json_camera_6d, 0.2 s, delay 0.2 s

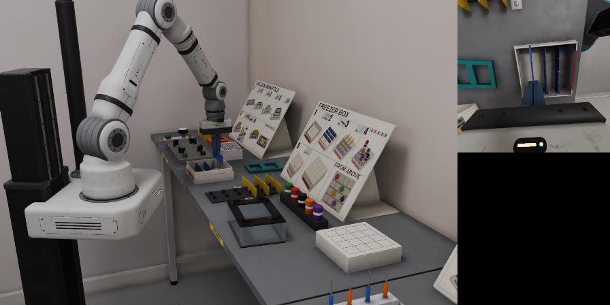R -45 -2 1688, 2 96 27, -95 10 -29, 1. Base. Camera 1410, -3 -96 -28
{"arm": {"position": [-0.045, -0.002, 1.688], "rotation": [0.307, 0.255, -0.917, -0.952, 0.104, -0.289], "gripper": 0.001}, "base": [0.000, 0.000, 0.000]}

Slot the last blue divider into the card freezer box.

{"arm": {"position": [-0.046, 0.006, 1.697], "rotation": [0.307, 0.261, -0.915, -0.952, 0.104, -0.289], "gripper": 0.000}, "base": [0.000, 0.000, 0.000]}
